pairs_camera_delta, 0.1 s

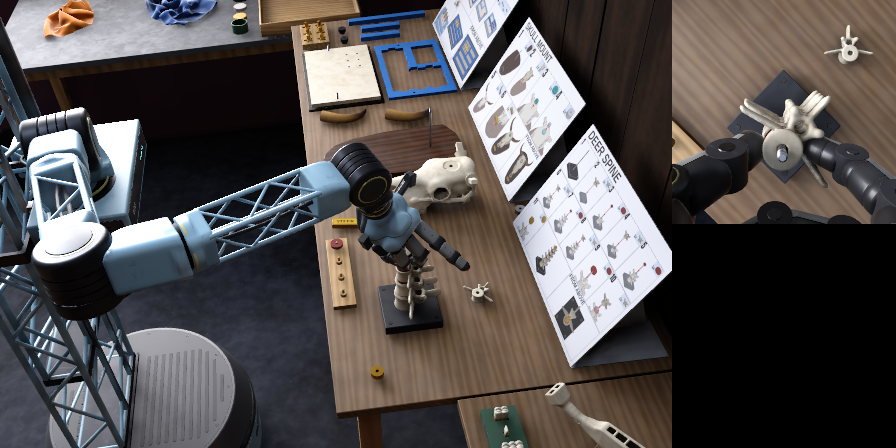R 132 56 1433, 33 50 80, 73 40 -55, 28, tips 0 -25 175, 30 125 157, 0 26 178, -30 -25 119. Base. Camera 2041, -8 -74 -67

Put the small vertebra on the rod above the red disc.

position x=+1 y=+11 z=+10 rotation rx=+0.0 ry=+0.1 rz=+0.0 grip=-15 thumb thumb_x=+0 thumb_y=+8 thumb_z=-2 index index_x=+0 index_y=+2 index_z=-3 middle middle_x=+0 middle_y=-13 middle_z=-4 ring ring_x=+0 ring_y=+0 ring_z=+1
